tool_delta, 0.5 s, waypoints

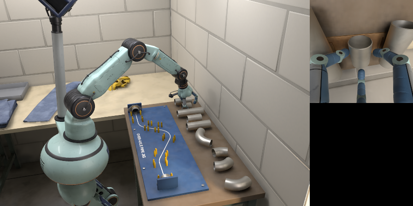R 180 832 1570, 26 94 22, 31 -30 90, 60, tips 0 -38 146, 32 19 147, -33 19 147. Base. Camera 861, -2 46 89, 100 4 0

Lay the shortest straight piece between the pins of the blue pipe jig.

R500500500500500500489t500505500i494496499m504498500
